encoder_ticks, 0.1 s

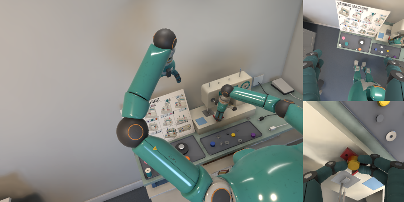R joints 70 35 -48 66 64 -84 -96, 601 -151 74, 13 10 -99, -70 72 -2, 18, tips 0 -19 129, 12 16 131, -12 16 130. L joints 150 70 -91 83 -62 110 -36, 423 230 601, 27 6 -96, 14 -99 -2, 126, tips 0 75 145, 12 -74 147, -12 -74 147. Torso joints 473. Base. Camera -246 401 1136, 75 -13 -65, -30 -94 -17
2847,2445,1496,2803,2776,1098,954,18,0,-19,129,12,16,131,-12,16,130,3752,2841,1013,2988,1345,3299,1635,126,0,75,145,12,-74,147,-12,-74,147,473,0,0,2048

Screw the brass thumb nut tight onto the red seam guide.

2836,2430,1509,2832,2703,1073,1264,3,0,-14,127,12,12,129,-12,12,129,3752,2840,1013,2988,1344,3299,1634,126,0,75,145,12,-74,147,-12,-74,147,473,0,0,2048
